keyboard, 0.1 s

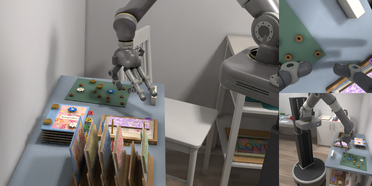R 5 795 1599, 7 99 -10, 71 -12 -70, 36, tips 0 -36 160, 30 124 157, 0 24 160, -30 125 157. Base. Camera 866, 3 45 89, 100 -7 0

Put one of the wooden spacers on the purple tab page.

> a3 f6 w3 i1 q2 x8 thumb 0 2 0
